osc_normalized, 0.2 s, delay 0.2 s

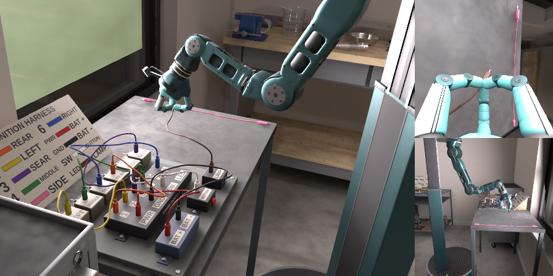R 464 -318 876, 4 -50 -87, -83 -50 25, 1, tips 0 -10 137, 5 3 136, -9 5 137. Base. Camera 494 888 1397, -11 -88 -46, -99 9 6

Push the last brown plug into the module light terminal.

[0.007, 0.313, 0.147, 0.206, 0.048, 0.093, 1.00, 0.000, 0.010, -0.009, -0.020, -0.012, -0.021, 0.016, -0.009, -0.013, 0.000, 0.000, 0.000]
